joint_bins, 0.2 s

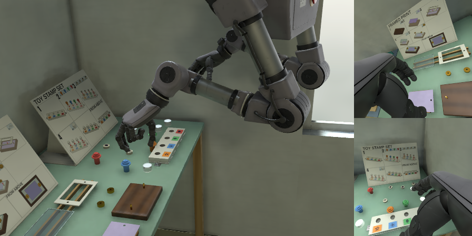R joints -23 0 137 21 -70 25, 361 -179 282, 10 57 -81, 98 -19 -1, 96, tips 15 -12 123, 26 105 124, 5 106 125, -16 106 122, -40 102 103. L joints -32 -7 137 -30 -76 40, 263 327 255, 0 0 -100, -70 -71 0, 53, tips 15 -13 124, 24 -81 125, 5 -81 125, -11 -40 66, -27 -37 60. Torso joints 620. Base. Camera -390 1094 759, 51 -76 -39, -84 -54 -4

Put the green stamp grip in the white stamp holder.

128 128 128 128 128 128 255 128 128 128 128 128 128 128 128 128 128 128 128 128 128 128 128 128 128 128 128 128 142 128 128 128 128 128 128 128 128 128 128 128 128 128 128 128 128 130 131 105
